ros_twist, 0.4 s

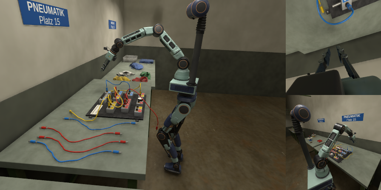R 702 281 1106, 54 13 -83, -25 97 -1, 28. Base. Camera -175 1450 1445, 35 -86 -38, -92 -39 4

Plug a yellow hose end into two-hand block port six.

twist: {linear: {x: 0.000, y: 0.000, z: 0.000}, angular: {x: 0.00, y: 0.00, z: 0.00}}
gripper: {position: 0.028}
cmd_vel: {linear: {x: -0.174, y: -0.077}, angular: {z: 0.000}}
